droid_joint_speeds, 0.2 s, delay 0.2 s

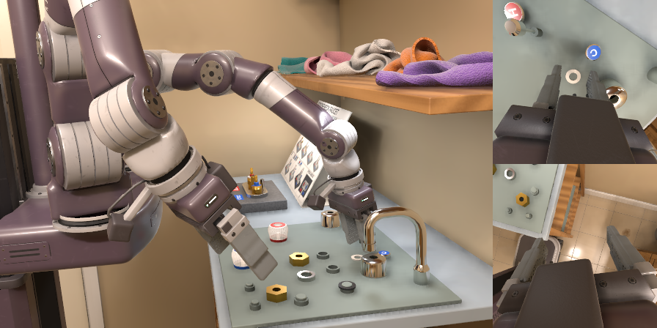R joints 68 3 20 125 50 46 -134, 276 -394 186, 50 23 -83, 43 -90 1, 94. L joints -31 44 36 47 -16 44 59, 553 -52 46, 23 8 -97, 32 -95 -1, 41. Torso joints 711. Base. Camera 230 -970 423, 10 97 -21, 99 -12 -6

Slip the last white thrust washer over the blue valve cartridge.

[-0.01, 0.00, 0.00, 0.00, 0.00, 0.00, 0.01, 0.00, 0.01, 0.08, 0.00, -0.04, -0.01, -0.04, 0.01, 0.56, 0.000, 0.000, 0.000, 0.00]
